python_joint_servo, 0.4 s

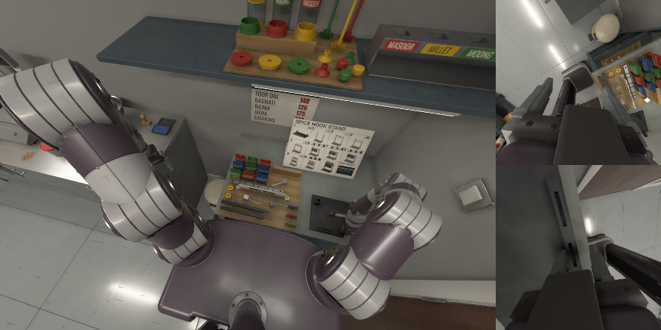R joints 32 67 42 64 -44 22 103, 303 -406 36, -28 -14 -95, -96 4 27, 42. L joints 51 6 21 119 0 33 -1, 256 420 392, 0 1 -100, 76 -65 0, 94. Torso joints 966. Base. Camera 17 15 978, 51 13 -85, 24 -97 0
right.servo_j([0.557, 1.178, 0.726, 1.121, -0.770, 0.382, 1.792])
right.gripper.move(0.042)
left.servo_j([0.887, 0.101, 0.374, 2.083, 0.000, 0.573, -0.023])
left.gripper.move(0.094)
torso.move(0.966)
base.move(0.000, 0.000, 0.000)

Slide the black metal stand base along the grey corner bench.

right.servo_j([0.519, 1.253, 0.624, 1.099, -0.633, 0.480, 1.673])
right.gripper.move(0.036)
left.servo_j([0.879, 0.107, 0.373, 2.077, -0.003, 0.575, -0.013])
base.move(-0.001, 0.000, -0.001)
